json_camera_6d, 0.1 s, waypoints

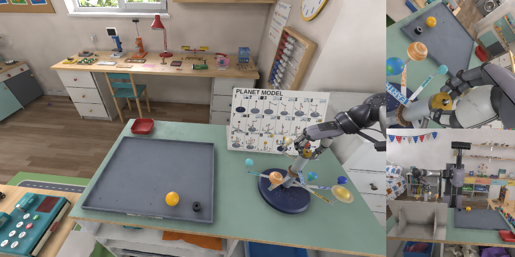R 357 74 534, 0 76 65, -97 -17 19, 22, tips 14 21 105, 20 56 105, 5 56 105, -9 36 47. Base. Head -8 41. Camera 1439, 0 -76 -65
{"arm": {"position": [0.357, 0.074, 0.534], "rotation": [-0.255, 0.630, -0.734, -0.967, -0.166, 0.194], "gripper": 0.022, "thumb": [0.014, 0.021, 0.105], "index": [0.020, 0.056, 0.105], "middle": [0.005, 0.056, 0.105], "ring": [-0.009, 0.036, 0.047]}, "base": [0.000, 0.000, 0.000], "head": [-0.139, 0.714]}

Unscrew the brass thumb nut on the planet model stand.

{"arm": {"position": [0.357, 0.073, 0.534], "rotation": [-0.702, 0.466, -0.539, -0.712, -0.453, 0.536], "gripper": 0.029, "thumb": [0.014, 0.017, 0.105], "index": [0.021, 0.060, 0.105], "middle": [0.005, 0.061, 0.105], "ring": [-0.009, 0.035, 0.047]}, "base": [0.001, 0.000, 0.000], "head": [-0.139, 0.714]}
